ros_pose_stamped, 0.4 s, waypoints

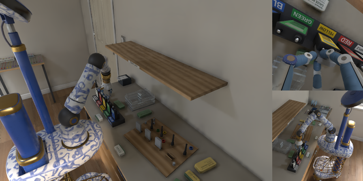R 409 343 147, -1 9 -100, 4 100 9, 12, tips 0 -11 145, 13 6 147, -15 7 147. Base. Camera 15 -806 915, 43 74 -51, 86 -52 -2
pose: {position: {x: 0.4091, y: 0.3429, z: 0.1475}, orientation: {x: -0.019, y: -0.999, z: -0.044, w: 0.005}}
gripper: {position: 0.0119}
thumb: {thumb_x: 0.0000, thumb_y: -0.0109, thumb_z: 0.1449}
index: {index_x: 0.0131, index_y: 0.0063, index_z: 0.1466}
middle: {middle_x: -0.0147, middle_y: 0.0073, middle_z: 0.1471}
base: {forward: 0.0000, left: 0.0000, turn_left: 0.000}

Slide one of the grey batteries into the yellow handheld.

pose: {position: {x: 0.4091, y: 0.3431, z: 0.1508}, orientation: {x: -0.019, y: -0.999, z: -0.044, w: 0.005}}
gripper: {position: 0.0216}
thumb: {thumb_x: 0.0000, thumb_y: -0.0180, thumb_z: 0.1450}
index: {index_x: 0.0182, index_y: 0.0107, index_z: 0.1463}
middle: {middle_x: -0.0188, middle_y: 0.0108, middle_z: 0.1459}
base: {forward: -0.0001, left: -0.0001, turn_left: 0.000}
